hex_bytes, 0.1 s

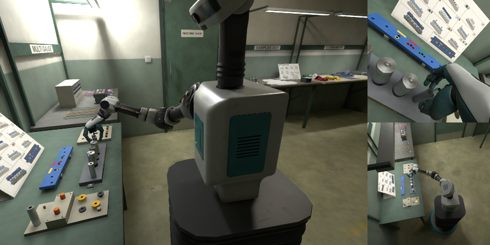R -490 469 913, -3 100 0, -95 -3 -31, 34, tips 16 22 124, 25 71 125, 6 72 126, -10 42 59, -22 40 54. Base. Camera 555, 0 38 93, 100 0 0

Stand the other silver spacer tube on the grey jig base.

800800800800800800A48800800800800800800800800800800800800800800800800800800
